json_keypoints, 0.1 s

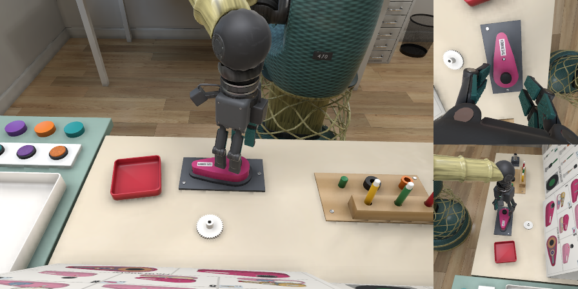R 729 -222 877, -1 0 -100, -96 27 0, 70. Camera 1164 -185 1311, -71 -12 -69, -17 99 -1
{"arm": {"points": [729.3, -221.5, 997.0, 771.9, -233.7, 876.8, 685.4, -209.9, 877.2]}}

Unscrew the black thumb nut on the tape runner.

{"arm": {"points": [728.1, -221.2, 982.7, 756.8, -228.5, 862.6, 699.2, -212.6, 862.8]}}
